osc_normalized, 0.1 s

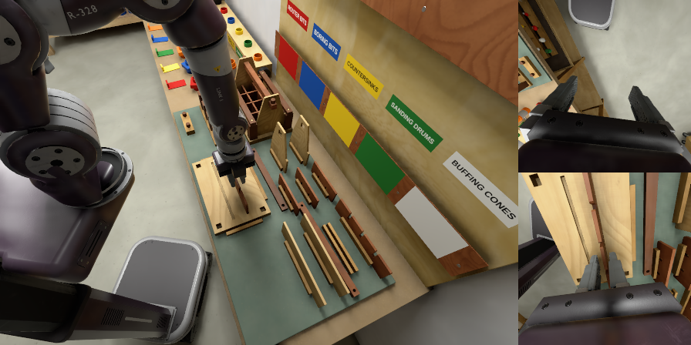R 218 -403 97, 0 0 -100, 50 -86 0, 20. L 375 173 301, 0 0 -100, 0 100 0, 94. Base. Camera -134 -513 679, 55 7 -83, 13 -99 0

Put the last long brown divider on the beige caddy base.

[-0.017, -0.075, 0.037, 0.000, 0.000, 0.000, 0.52, -0.002, 0.003, 0.000, 0.000, 0.000, 0.000, -1.00, 0.000, 0.000, 0.000]
